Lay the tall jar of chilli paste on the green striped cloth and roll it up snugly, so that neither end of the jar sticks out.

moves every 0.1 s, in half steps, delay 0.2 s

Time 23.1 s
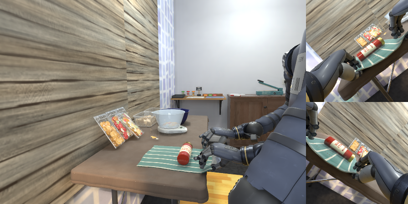C507 R561580458437577513425436515009t515531625i521555626m504555626r488555622l472590609e680540483 L547580412445577533566564461006t515468625i521446626m504446626r488447622l472410609e543554321

R503502497t500505500m500495500r500494500 L503502497t500495500m500505500
R503502500t500505500m500495500 Lt499495500r500502500
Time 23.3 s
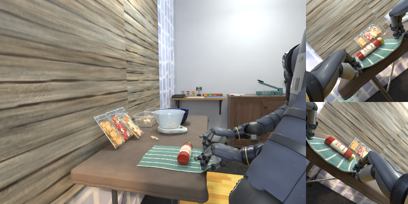C507 R561580458437577513425436515002t515534625i521550626m504552626r488552622l472590609e680540483 L548580412445577533566564461000t515465625i521450625m504449626r488451622l472410609e543554321

R503502500t500506499e500494506 L501502499t500493499
Rt500507499 Lt500491499
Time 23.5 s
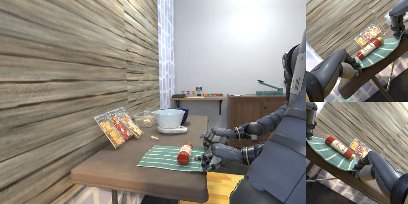C507 R561580457437577512425436515000t515536625i521549625m504549626r488548622l472590609e681540482 L548580412445577533566564461000t515464625i521452625m504452626r488452621l472410609e543554320

Rt500507499 L501500499t501490497i499505498m500503498
Rt501514495i499494498m500495497 Lt502479491i498512495m501506496l501501500
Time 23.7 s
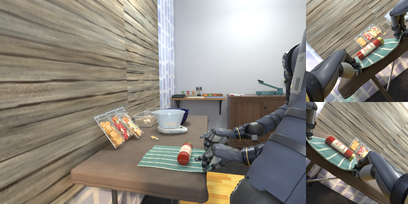C507 R562580458437577512425436514000t515537625i521549625m504548626r488547622l472590609e681539483 L548581412445577533566564461000t515463626i521451625m504452626r488453622l472410609e543554320

Rt503526489i498488495m501492495l500499500 Lt503469485i498518492m501509495
Rt504534484i498482492m501489494 Lt504466483i498519491m501509495l500502500
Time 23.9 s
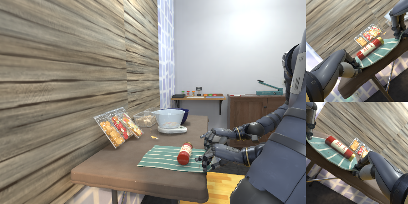C507 R562580458437577513425436514000t515538626i521550625m504549627r488547622l472590609e680539483 L548580411445577533566564461000t515462626i521451625m503453626r488453622l472410609e543554320

Rl500498500 Ll500502501
Rt505532484l500498501 Ll500502501
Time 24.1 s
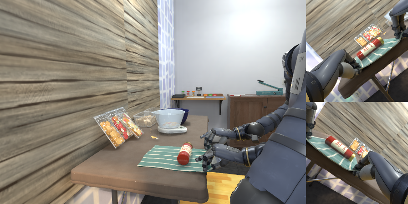C507 R562580458437577513425436515000t514539625i519550625m505548626r488547622l472589609e680539483 L548580411445577533566564461000t514461625i520451625m502454625r488453622l473411609e543554320

Rl500497501
Rl500498500 Ll500499500
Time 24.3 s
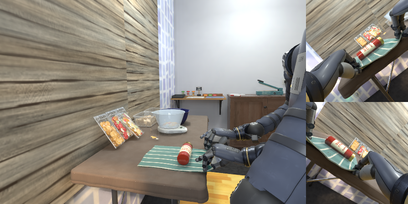C507 R562580458437577513425436515000t515539625i521549625m506548627r488547622l472588609e680539483 L548580411445577533566564461000t515461625i522451625m503455625r488453622l472412609e543554320

Rl500501500
Rl500501500
hold
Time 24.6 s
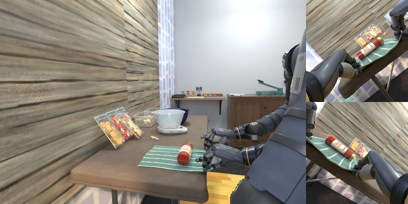C507 R562580458437577513425436515000t515539625i521549625m507548627r488547622l472586610e680539483 L548580411445577533566564461000t515461625i522451625m503455625r488454622l472412610e543554320

Rl501500500
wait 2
Rl500501500
R499498501499500499500 L499498501
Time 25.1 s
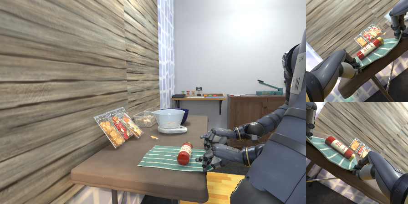C507 R562580458437577513425436515000t515539625i521549625m507548627r488547622l473588610e680539483 L548580411445577533566564461000t515461625i522451625m503455625r488454622l472412610e543554320

R493490504499500496500 L491490502499500496500
R483480508499498487500 L481480503496502487500
R470468511498498480500 L467468506492502480500
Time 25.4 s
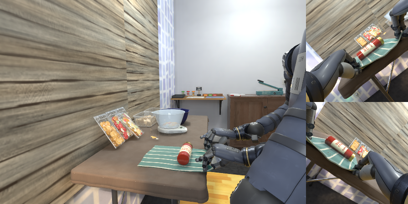C507 R562580458437577512424436515000t515539625i521549625m507548627r488547622l473588610e680539483 L548580411445577533566564461000t515461625i522451625m503455625r488454622l472412610e543554320

R460458515497498473500 L457460507491502473500e461466493
R455458516496498469500 L453458508490504471500e455460492
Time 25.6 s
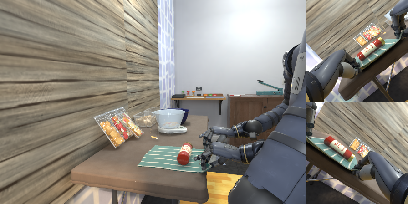C507 R560578459441580512422439515000t515539625i521549625m507548627r488547622l473588610e677537486 L546578412449580532568560459000t515461625i522451625m503455625r488454622l472412610e542553319

R455464516492498467500 L453462511489506470500e458460495
R455472516492498467500 L451470512487506468500e462460497
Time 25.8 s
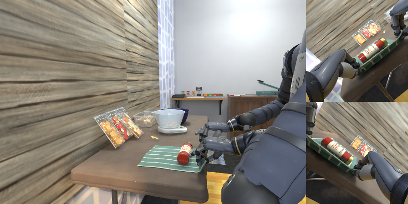C507 R556574460448585511416447515000t515539625i521549625m507549627r488547622l473588610e670535492 L542574413458585530574552457000t515461625i522451625m503455625r488454622l472412610e538549319

R451476518492496467500 L449476512486504470500e465458500
R445484520490496466500 L443484514484504471500e467458503
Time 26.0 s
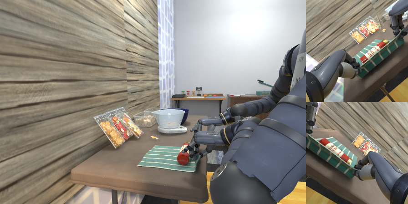C507 R551570461459591508410458515000t515540625i521549625m507549627r488547622l473588610e662533497 L537570414468591527578541453000t515461625i522451625m503455625r488454622l472412610e533545318

R441492521490498466500 L438494519483506470500e469460507
R437502523492498467500 L435502518483506470500e471462510
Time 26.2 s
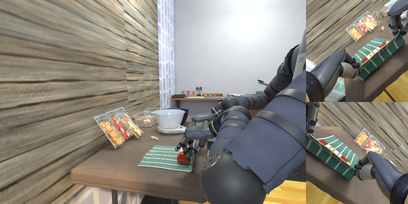C507 R546568463471596504406470515000t515540625i521549625m507549627r488547622l473588610e652531500 L532568415480595523582529450000t515461625i522451625m503455625r488454622l472412610e529540318

R435508521493498469500 L436508516483506472500
R441514519493498469500 L440516514483506472500
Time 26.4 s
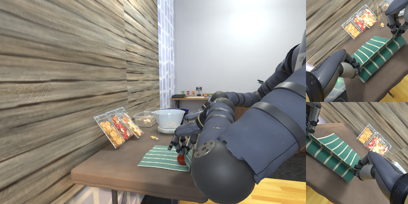C507 R540567465484599501402484515000t515540625i521549625m507549627r488547622l473588610e642530501 L526567417492598517583516447000t515461625i522451625m503455625r488454622l472412610e526536319

R450522519493496469500 L447522513483506472500
R460528515493498469500 L457526512483504472500
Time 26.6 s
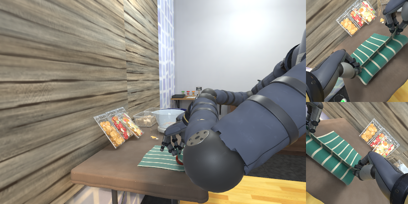C507 R534568467496600498401496514000t515540625i521549625m507549627r488547622l473588610e632530500 L520568419503599511583504444000t516461625i522451625m503455625r488454622l472412610e523532321

R468526513496500471500 L467528508484504477500
R481522509498500480500 L481522503488504484500
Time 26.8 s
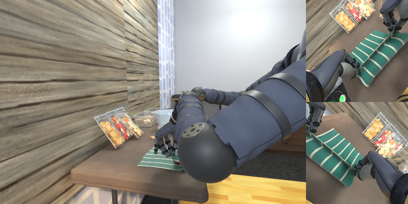C507 R529570468508600495401509512000t515540625i521549625m507549627r488547622l473588610e623530499 L515570421514599505581491442000t516460625i522451625m503455625r488454622l472412610e521530324

R491514505499500487500 L489514500493502490500
R498508504 L496508498496500496500
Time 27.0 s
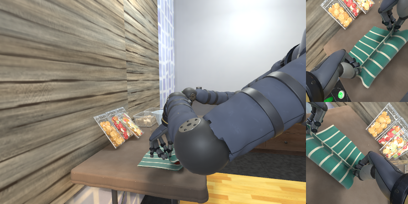C507 R525573469519598493403520511000t515540624i521549625m507549627r488547622l473588610e615529496 L511573422524597499579480442000t516460625i522450625m503455625r488454622l472412610e520529327

hold
L499506496
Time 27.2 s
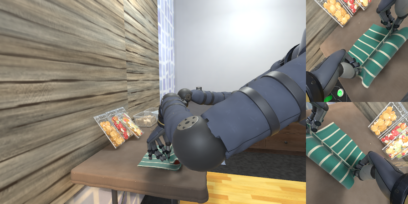C507 R524574469524597492404525510000t515540624i521549625m507549627r488547622l473588610e612529495 L510574422528596496577475441000t516460625i522450625m503455625r488454622l472412610e520529328

hold
hold
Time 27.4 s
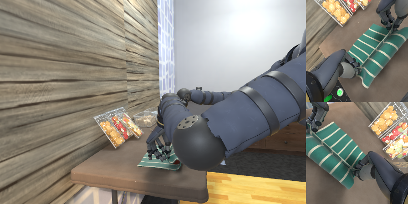C507 R524574469525597492404526510000t515540624i521549625m507549627r488547622l473588610e612529495 L510574422528596496577475441000t516460625i522450625m503455625r488454622l472412610e520529329

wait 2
R498506504t504530486i498484493m498490494r499501500 L494506497t503469486i497518492m502505497r500498500
R493506504t501510497i500503501m498505500r498517504l500505498 L490508498t501489496i499499500m500491502r497484504l500494498
